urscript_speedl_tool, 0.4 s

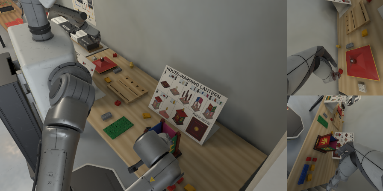R 97 698 440, 52 85 -4, -17 15 97, 104, tips 9 -10 133, 25 112 135, 7 113 135, -11 113 131. L -356 823 1521, 0 91 43, -97 -10 22, 9, tips 16 -32 134, 17 -69 136, 7 -47 80, -11 -44 71. Base. Camera 1031, 1 67 74, 100 -1 0

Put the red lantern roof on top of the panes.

speedl(in_tool([0.000, 0.000, 0.000, 0.00, 0.00, 0.00]), a=5) # right
rq_move(0) # right
set_thumb([0.000, 0.000, 0.000]) # right
set_index([0.000, 0.000, 0.000]) # right
set_middle([0.000, 0.000, 0.000]) # right
set_ring([0.000, 0.000, 0.000]) # right
speedl(in_tool([0.029, -0.078, -0.003, 0.29, 0.06, 0.14]), a=5) # left
rq_move(233) # left
set_thumb([0.000, 0.000, 0.000]) # left
set_index([0.000, 0.000, 0.000]) # left
set_middle([0.000, 0.000, 0.000]) # left
set_ring([0.000, 0.000, 0.000]) # left
set_base([0.000, 0.000, 0.000])
